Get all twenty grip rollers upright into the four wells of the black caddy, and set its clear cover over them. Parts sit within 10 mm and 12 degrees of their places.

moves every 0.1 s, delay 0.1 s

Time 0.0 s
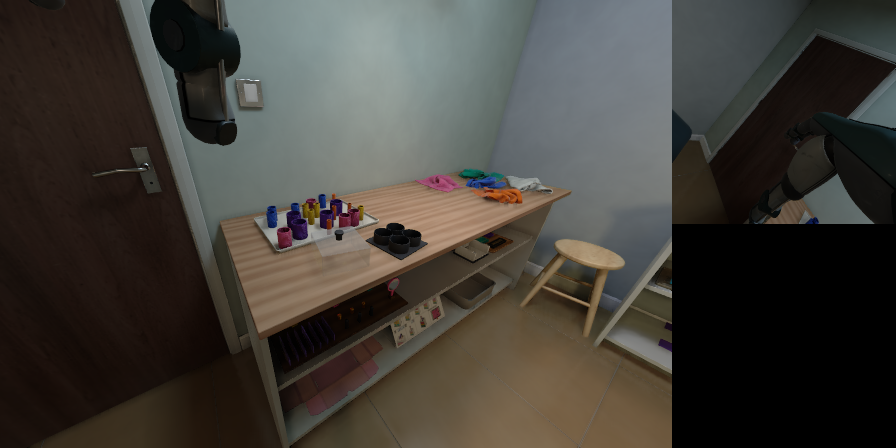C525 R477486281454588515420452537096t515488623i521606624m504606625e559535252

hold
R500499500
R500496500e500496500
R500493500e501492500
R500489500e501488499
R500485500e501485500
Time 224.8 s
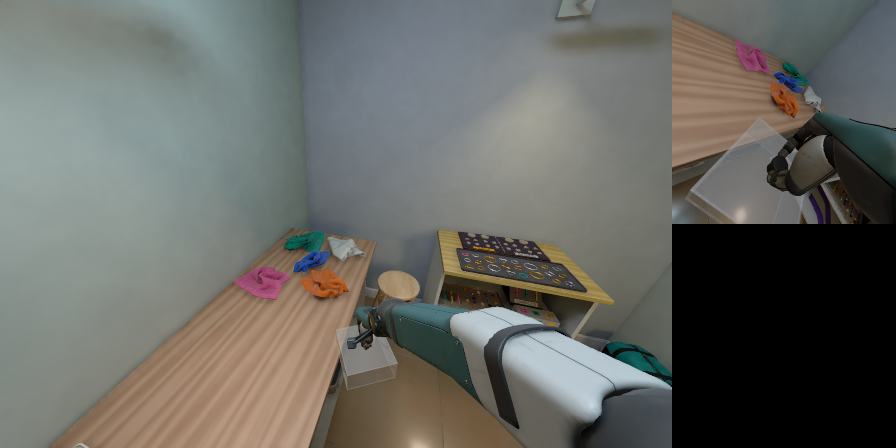C525 R518635359500600500479500598012t514528624i515564625m507545562e543533260

R450499482500485500500
R448499478500485500500
R448500475500485501500
R448500472500484501500
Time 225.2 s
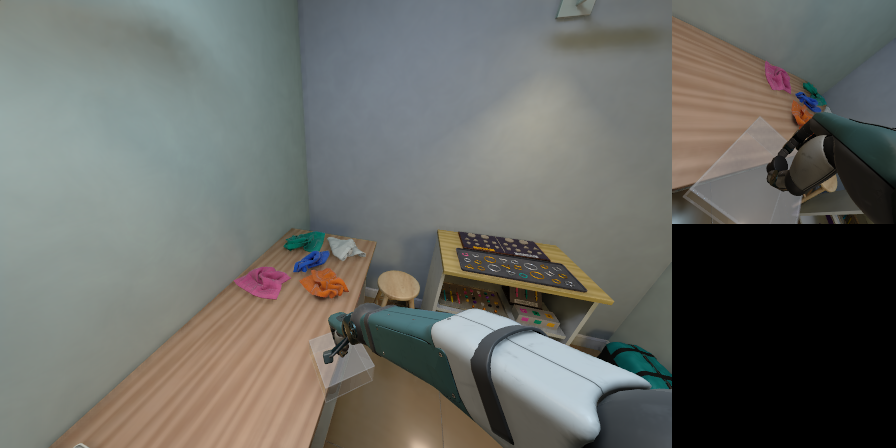C525 R497635351501600500457500590012t514528624i515564625m507545562e543533260

R449500469500484500500
R451499466500484501500
R453500462500485501500
R455500460499485501500t502514497
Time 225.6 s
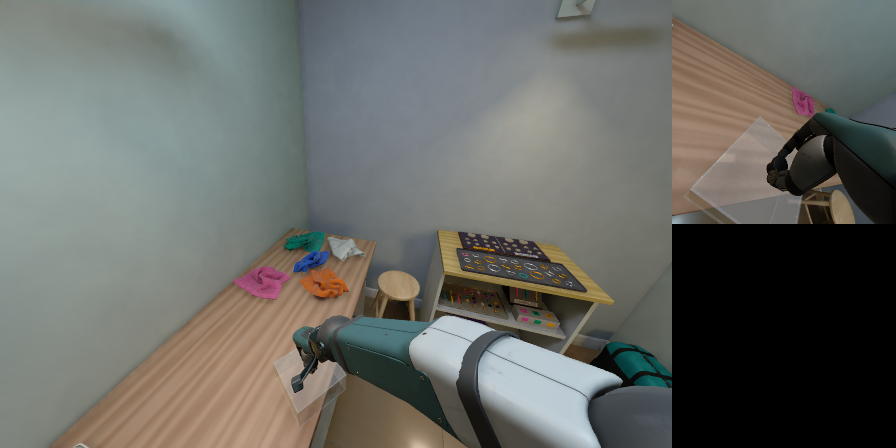C525 R479635341501600501440500580012t514528624i515564625m507545562e542533260

R458500458499485500500
R460500456500484500500
R462500453500484501500
R464499451499485501500
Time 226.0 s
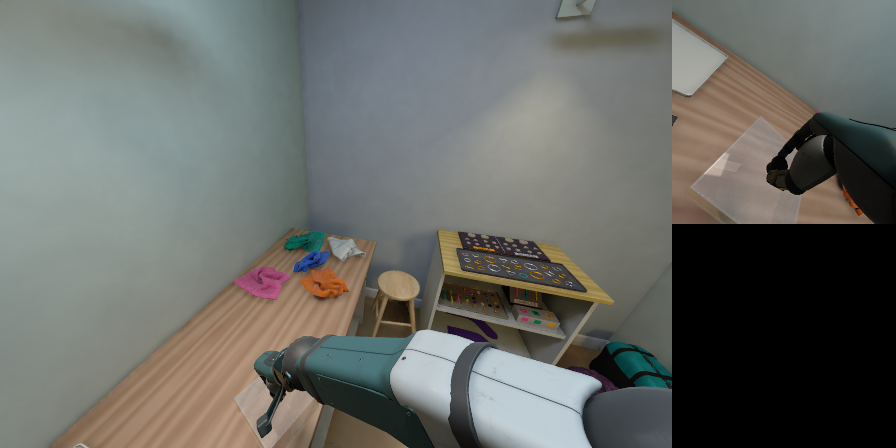C525 R462635325501600501423500564011t515528625i515564625m507545562e541533260

R468499449499485500500
R471500448500484500500
R474500446500484501500
R476499445499485501500
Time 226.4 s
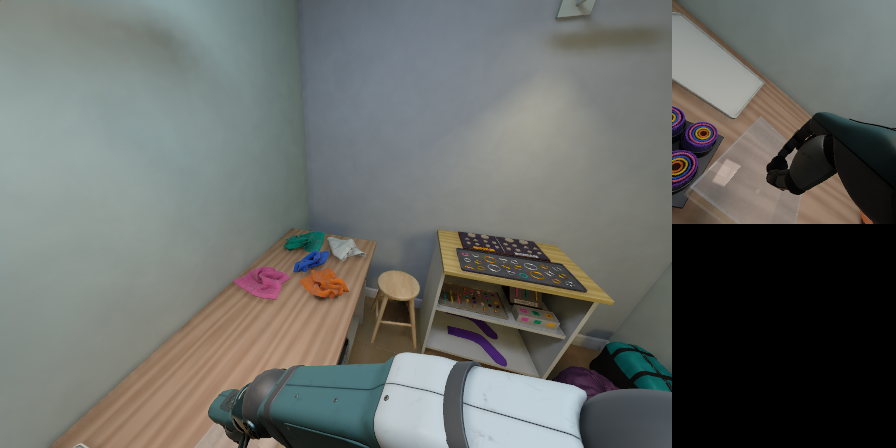C525 R449635305501600501411500545011t515528625i515564625m507545562e541533260

R480499444499485501500
R483500445499485500500
R488502452499487500500
R492503462499490501500
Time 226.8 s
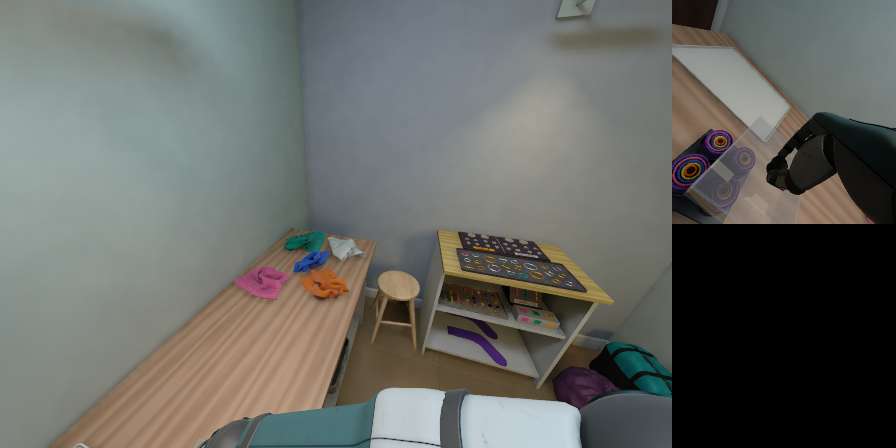C525 R441635284500600501403500525011t515528625i515564625m507545562e540533260

R495503475499494501500
R497503485499497500500
hold
hold
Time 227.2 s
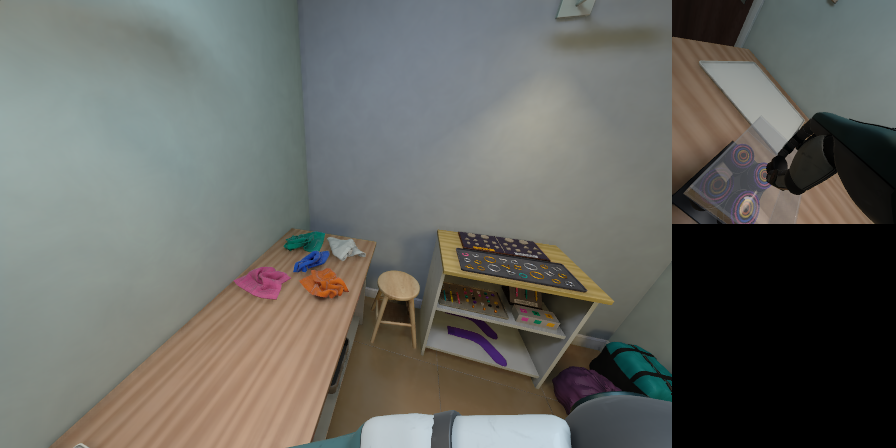C525 R438637273500600501401500515012t515528625i515564625m507545562e538533259

hold
hold
hold
R500506501
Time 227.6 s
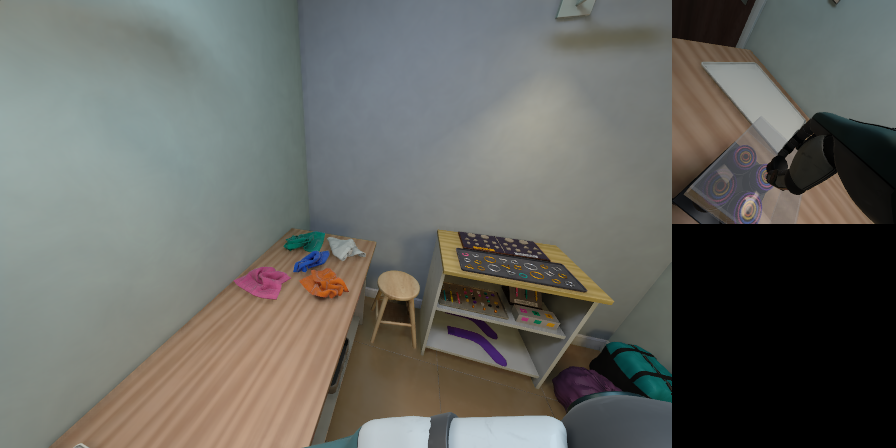C525 R438637272500600501401500515012t515528625i515564625m507545562e538533259

R500512501499501498500
R500518501
R500520501
R500518501
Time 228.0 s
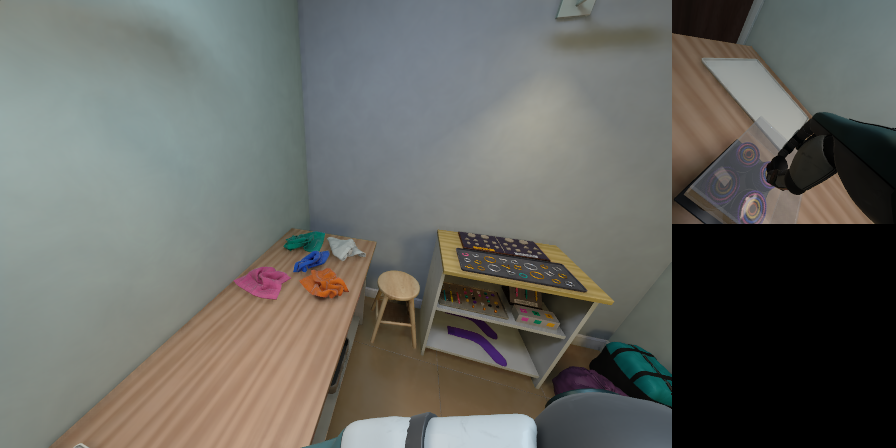C525 R438642272502600500401502516012t515528625i515564625m507545562e534534260

R501515500
R501513500
R500513500
R499515500501498500500
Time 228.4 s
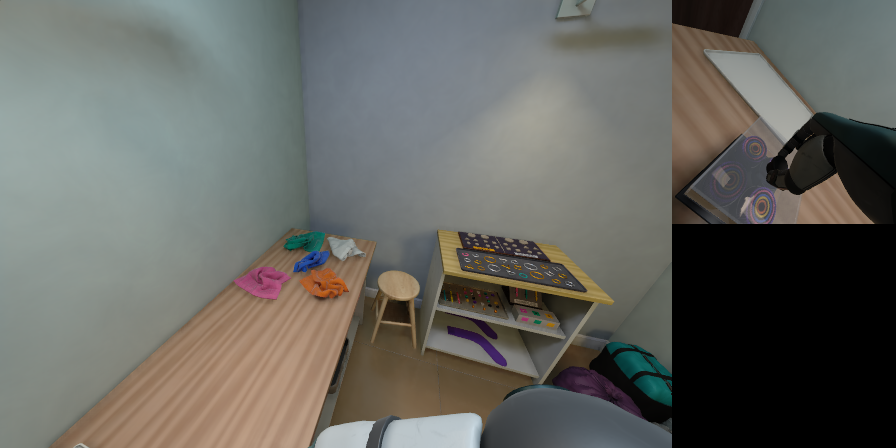C525 R438649272502600500401502516012t515528625i515564625m507545562e529534261

R500518499
R501514499501498500500
R501509499
hold
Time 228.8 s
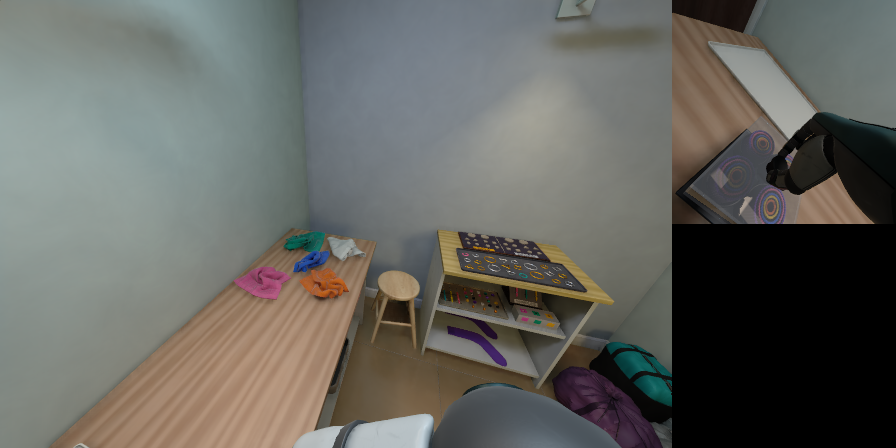C525 R438656272502600502401502514012t515528625i515564625m507545562e523536262

R500501500
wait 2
Rt501511497i501491498
Rt500504499i500497499
Rt500499500i500501500
Rt500497500i500503500
Rt500495500i500505500
Rt500488500i500512500m500499505
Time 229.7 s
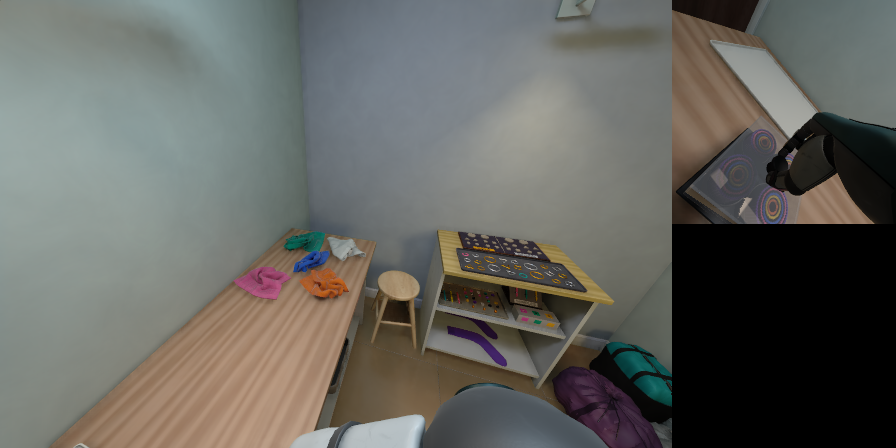C525 R438656272502600502401502514014t515526625i515566625m507545562e522536262

Rt500490500i500509500m500499506
Rt500495500m500500506
Rm500500506
Rm500500505
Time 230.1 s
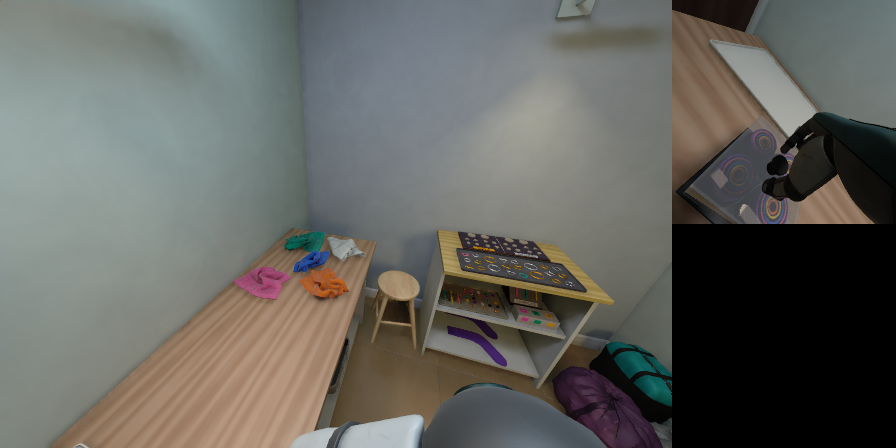C525 R438657272502600502401502514029t515516625i515576625m507544569e522536262

R500499500m499499504
R500493500
R500484500m500500501
R500470500
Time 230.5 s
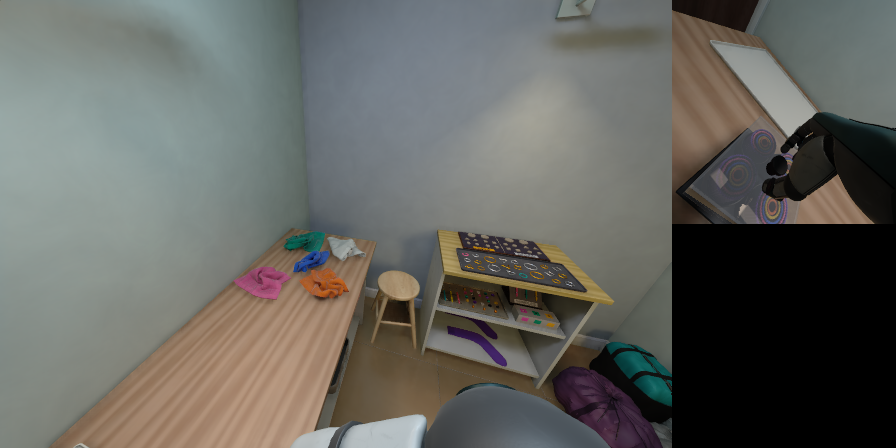C525 R438655272502600502401502514029t515517625i515577625m506543574e523536262

R501459500
R501457500
R500461500
R499471500
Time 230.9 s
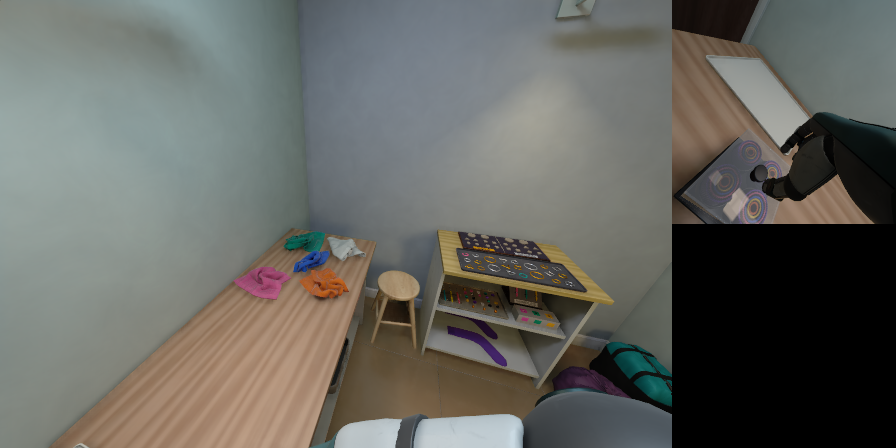C525 R438638272502600502401501514029t515517625i515577625m506544574e538533259

R500482500
R500492500
R500498500
hold
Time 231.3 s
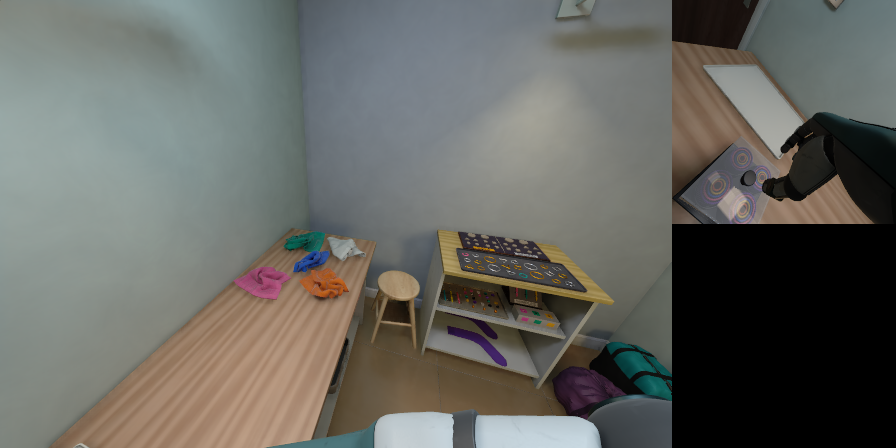C525 R438631272502600502401502514029t515517625i515577625m506544574e541533259

hold
hold
hold
hold
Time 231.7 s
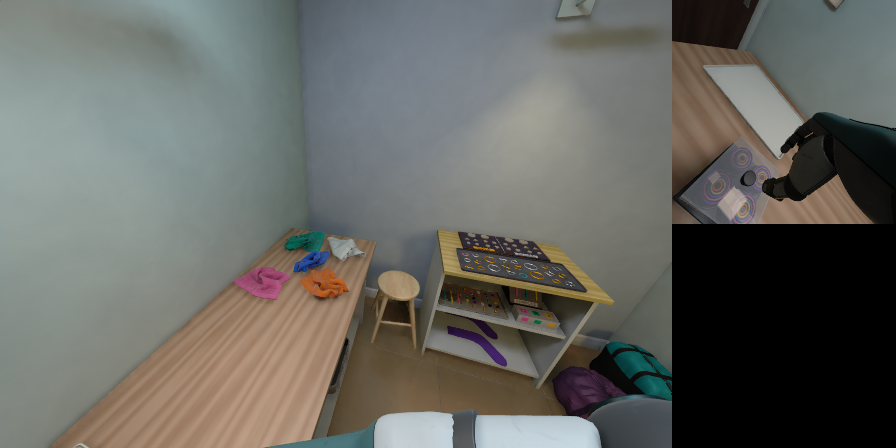C525 R438632272502600502401502514029t515517625i515577625m506544574e541533259

hold
hold
hold
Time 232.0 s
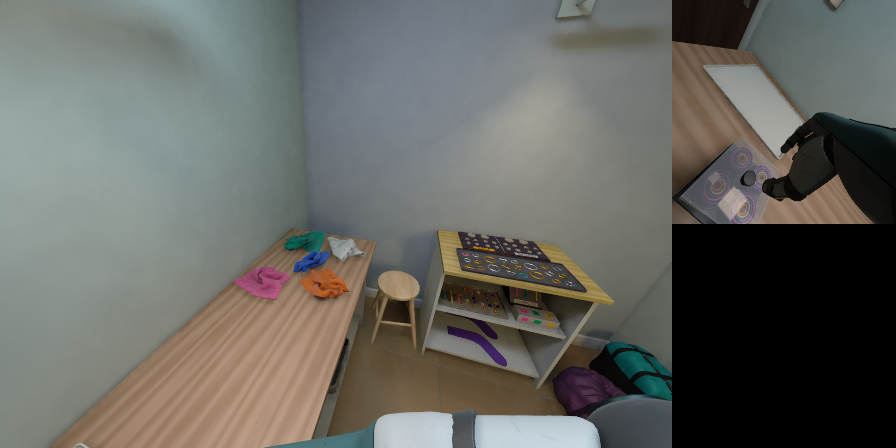C525 R438632272502600502401502514029t515517625i515577625m506544574e541533259

hold
hold
hold
hold
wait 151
done
